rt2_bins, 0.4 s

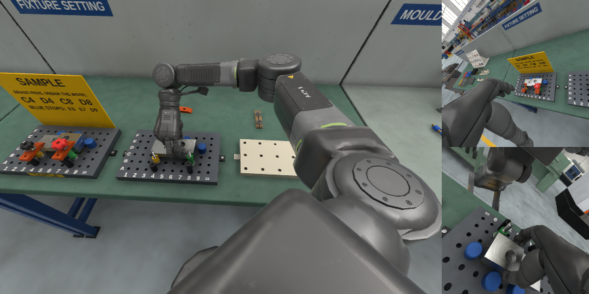R 441 -167 70, 0 0 -100, -73 68 0, 51, tips 15 12 125, 24 79 125, 7 79 126, -10 43 55, -22 42 51. L 429 165 429, 0 0 -100, -100 0 0, 96, tips 15 12 123, 21 -106 124, 4 -106 125, -13 -107 122, -28 -104 102. Base. Head -38 51. Camera 59 -47 545, 48 -39 -79, -62 -79 1

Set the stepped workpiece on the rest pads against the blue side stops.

0 128 122 128 128 128 128 158 129 128 127 128 128 128 128 128 128 128 128 128 128 128 128 128 128 128 128 128 128 0 128 128 128 128 128 128 128 128 128 128 128 128 128 128 128 128 128 128 128 128
